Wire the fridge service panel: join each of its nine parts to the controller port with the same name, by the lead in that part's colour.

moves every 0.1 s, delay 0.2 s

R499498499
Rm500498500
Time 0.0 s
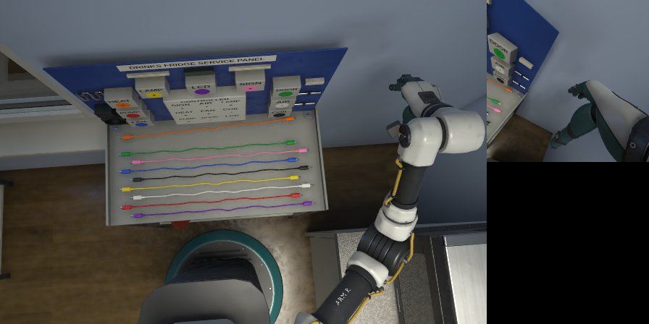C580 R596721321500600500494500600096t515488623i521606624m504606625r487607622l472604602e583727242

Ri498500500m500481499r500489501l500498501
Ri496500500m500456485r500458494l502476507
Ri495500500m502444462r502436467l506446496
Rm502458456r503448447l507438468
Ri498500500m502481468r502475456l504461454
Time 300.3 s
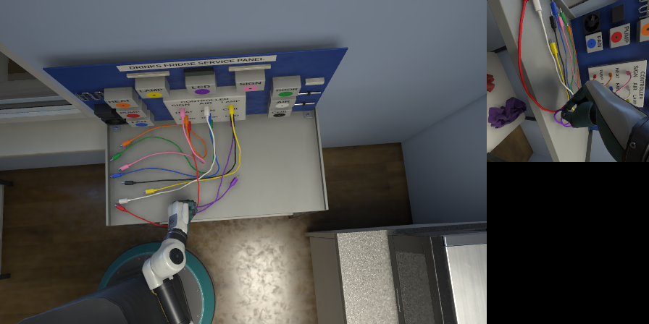C580 R466808270550582529458494591000t516542624i517551625m506545563r490543556l478542551e475768159

R487505499
R487505499
R489503499
R492502499
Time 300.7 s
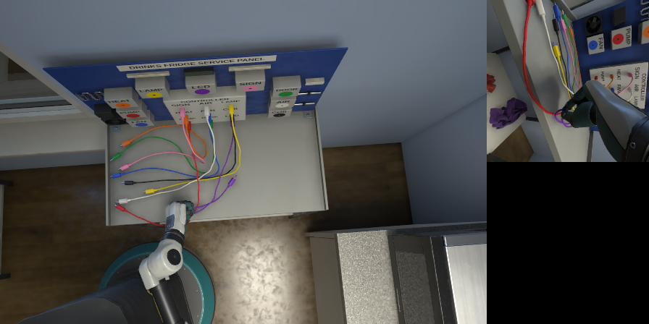C580 R464810269550582528458494591000t516542624i517551625m506545563r490543556l478542551e469770158

R496501500
hold
hold
hold
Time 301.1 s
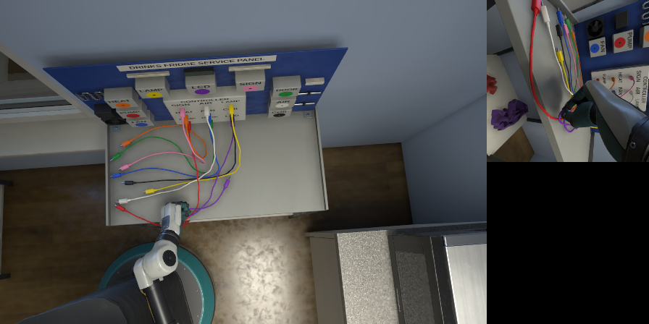C580 R460811269550582529458494591000t516542624i517551625m506545563r490543556l478542551e464772157

hold
Rt501520492i503480491
Rt501512495i502488495m500499503r500499502l500499501
Rt500496499i499504499m500498507r500499504l501498505
Rt499486500i497515500m500499507r500496507
Rt499484501i498518500m500499508r500498508l501499507
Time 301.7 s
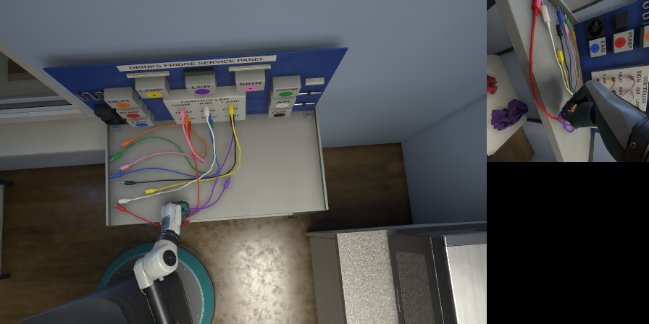C580 R460811269550582529458494591000t516541624i518551626m506545563r490543556l478541551e464772157

Rt500486501i498515500m500500503
Rt500494500i499506500m500500502
Rt500499500i499501500m500500502l500500501
Ri500499500r500500501
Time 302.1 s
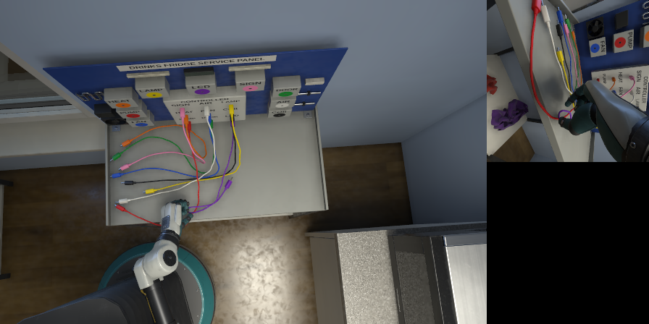C580 R460811269550582529458494591013t515527625i516567625m507543572r490540565l479539558e464772157

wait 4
R499497501500500501500
R500494501501500503500
R501489502501500507500
R503485503500500509500
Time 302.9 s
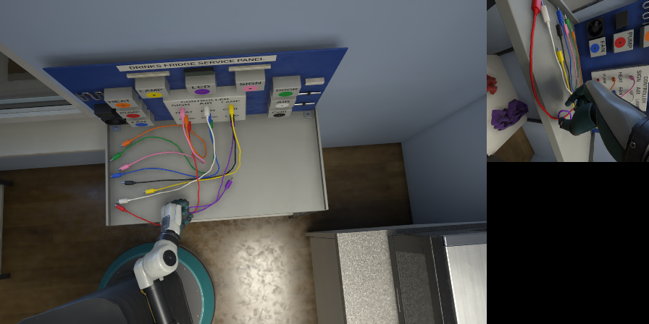C580 R460811269550582529458494591015t515526625i515568625m507543574r490540566l479539559e464771157

R507479505499496505500
R512476507498493499500
R516479509499491491500
R517484510500491485500
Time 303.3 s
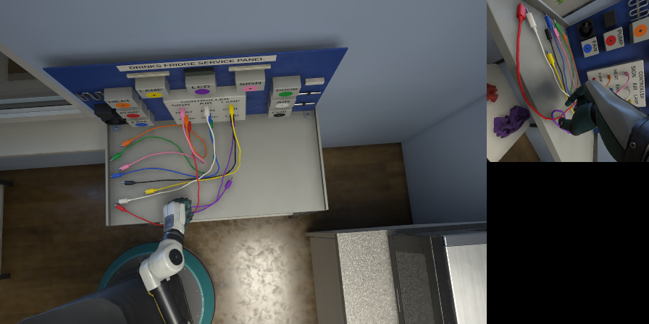C580 R462806270541586530457490590015t515526625i515568625m507543574r490540566l479539559e476768159

R516488509501491483500
R513489508501492484500
R510492507501494488500
R506494505500496492500
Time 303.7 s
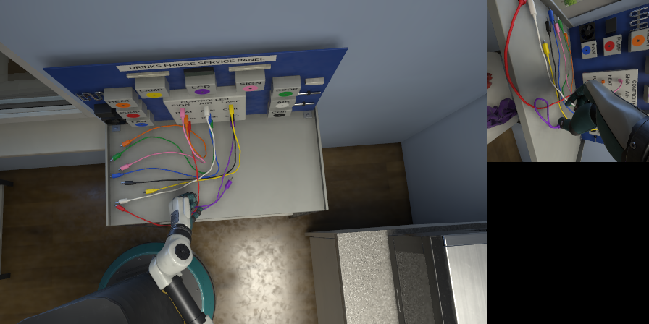C580 R469799274551579535445498584015t515526625i515568625m507543574r490540566l479539559e491761165

R503497503500498495500
R501498502500499497500
hold
R499498501
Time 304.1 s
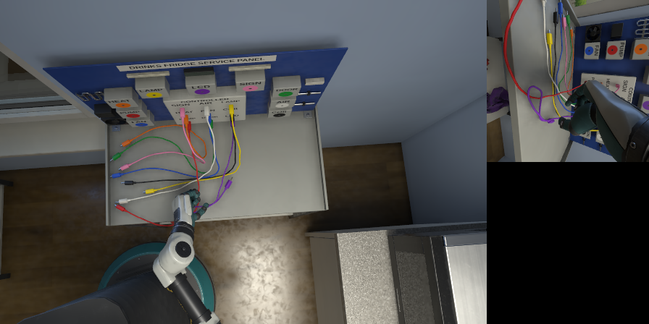C580 R473797275558572539440505580015t515526625i515568625m507543574r490540566l479539559e494759167

hold
hold
hold
R504501500503500498500t500503500i500499500
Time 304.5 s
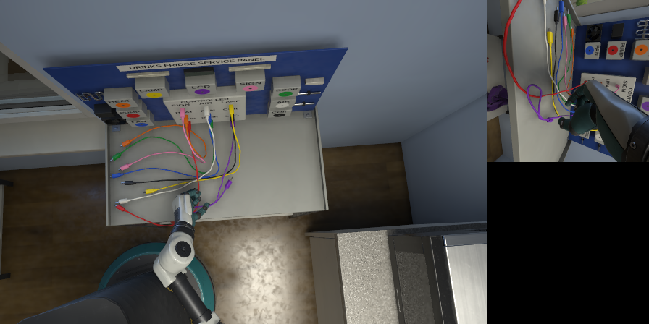C580 R473796276559571539440505580015t515526625i515568625m507543574r490540566l479539559e495759168

R510503500507500496500t501509498i501492498m500500499r500500498l500500499
R518506500511500494500t500503499i500498499m500501500r500500499l501500500
R523508501513498493500t501509497i501491498m500500498r500500498l500500499
R525510505514495493500t500499500i500502501m500500501r500500501l500500501
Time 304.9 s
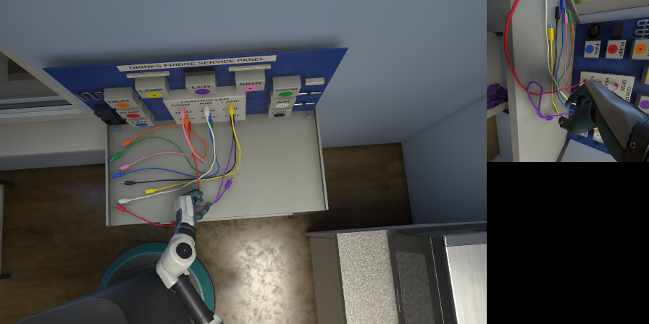C580 R476797276560568542440504580011t515529624i515566625m507543574r490540566l479539559e496757167

R524512509513492495500t500506499i500495499m500500499r500500499l500500499
R521512514510488497500t501512497i502490497m500500497r500500497l501500497
R516511519506484499500t499497501i499502501m500500501r500500501l500500501
R511510520502482501500t499492502
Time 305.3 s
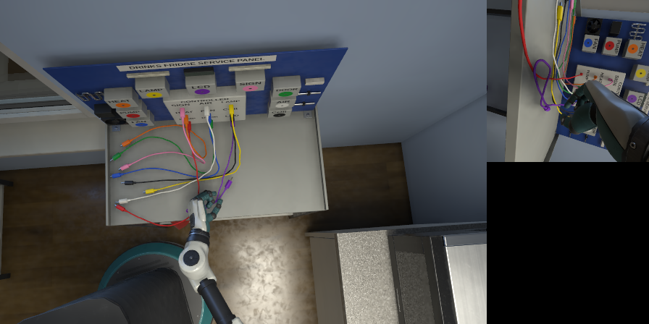C580 R486800278563554556436495577004t516533623i516563624m507543573r490540565l478539559e507746169

R508510519499483501500m500500502r500500502l500500502
R504509514497486501500m499500501r500500501
R502507508497490501500
R500504503498494501500
